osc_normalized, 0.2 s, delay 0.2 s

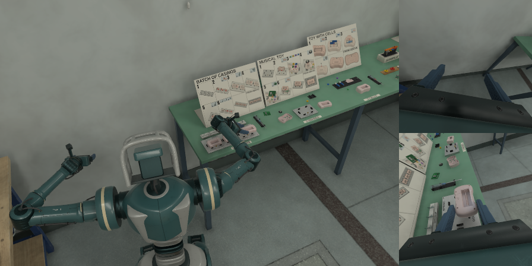R 550 -528 891, 16 -79 -59, -98 -19 0, 50. L 475 362 970, 82 -11 -56, -14 -99 0, 92. Base. Camera -841 -68 2242, 72 -10 -68, -19 -98 -6

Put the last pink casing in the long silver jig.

[0.000, 0.000, 0.000, 0.000, 0.000, 0.000, 0.21, 0.000, 0.000, 0.000, 0.000, 0.000, 0.000, -0.68, -0.002, 0.036, -0.003]
